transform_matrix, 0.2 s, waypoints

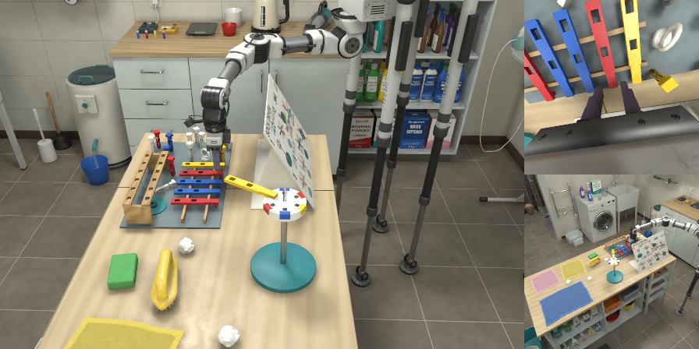R 814 321 935, 1 0 -100, -30 -95 0, 32. Base. Camera 1022 1557 1741, -23 -79 -57, -96 28 -1
matrix: 0.953 -0.302 0.006 0.814 -0.302 -0.953 0.000 0.321 0.005 -0.002 -1.000 0.935; gripper: 0.032
base: 0.000 0.000 0.000

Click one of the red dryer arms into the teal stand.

matrix: 0.953 -0.302 0.005 0.813 -0.302 -0.953 0.000 0.322 0.005 -0.002 -1.000 0.925
